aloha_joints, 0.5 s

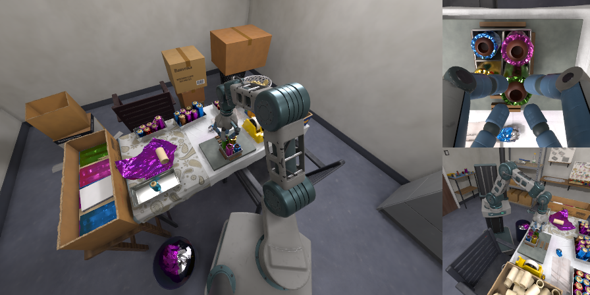R joints -14 -31 25 96 0 59 -48, 511 329 158, 0 0 -100, -5 100 0, 33, tips 0 -26 157, 26 0 157, 0 26 157, -26 0 157. Torso joints 543. Base. Head 19 54. Camera 9 186 766, 56 19 -81, 32 -95 0
[-0.251, -0.534, 0.441, 1.674, 0.007, 1.026, -0.844, 0.21, 0.000, -0.026, 0.157, 0.026, 0.000, 0.157, 0.000, 0.026, 0.157, -0.026, 0.000, 0.157, 0.543, 0.000, 0.000, 0.000, 0.323, 0.945]

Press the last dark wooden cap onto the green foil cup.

[-0.256, -0.529, 0.425, 1.653, 0.008, 1.064, -0.845, 0.21, 0.000, -0.026, 0.157, 0.026, 0.000, 0.157, 0.000, 0.026, 0.157, -0.027, 0.000, 0.157, 0.543, 0.000, 0.000, 0.000, 0.323, 0.945]
